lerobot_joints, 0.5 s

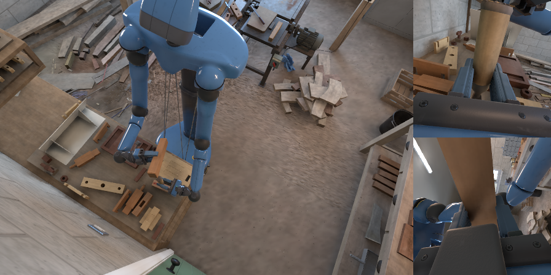R joints -16 20 78 103 -100 -7, 441 107 1156, -45 87 20, 17 30 -94, 42. L joints 22 18 61 87 -104 78, 531 164 1001, 14 -99 0, -99 -14 0, 29. Torso joints 771. Base. Camera 708 503 2443, -37 -15 -92, -49 87 5
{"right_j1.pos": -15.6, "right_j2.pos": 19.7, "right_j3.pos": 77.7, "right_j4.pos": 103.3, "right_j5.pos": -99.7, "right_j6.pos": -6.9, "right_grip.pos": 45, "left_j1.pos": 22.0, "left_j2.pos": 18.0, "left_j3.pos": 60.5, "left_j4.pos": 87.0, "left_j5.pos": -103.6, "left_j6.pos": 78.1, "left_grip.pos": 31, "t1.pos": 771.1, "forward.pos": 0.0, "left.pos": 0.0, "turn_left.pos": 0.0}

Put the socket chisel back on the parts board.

{"right_j1.pos": -4.2, "right_j2.pos": 12.3, "right_j3.pos": 102.1, "right_j4.pos": 94.9, "right_j5.pos": -93.2, "right_j6.pos": 10.9, "right_grip.pos": 34, "left_j1.pos": 22.2, "left_j2.pos": 18.1, "left_j3.pos": 60.3, "left_j4.pos": 87.0, "left_j5.pos": -103.7, "left_j6.pos": 78.0, "left_grip.pos": 0, "t1.pos": 771.3, "forward.pos": 0.1, "left.pos": 0.0, "turn_left.pos": 0.0}
